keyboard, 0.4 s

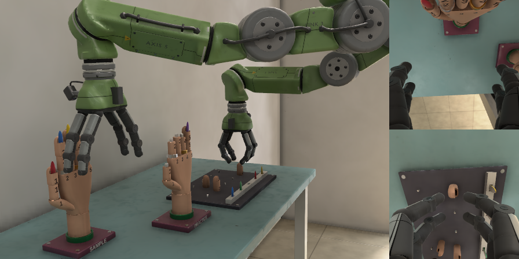R 128 316 1316, 0 100 0, 87 0 -49, 28, tips 18 -22 146, 18 22 146, -18 22 147, -18 -22 146. L -174 179 782, 0 100 0, 54 0 84, 126, tips 18 74 147, 18 -74 147, -18 -74 147, -18 74 147. Base. Camera 1185, -1 16 99, 100 3 0

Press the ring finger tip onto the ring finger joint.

R> a1 f26 s1 q1
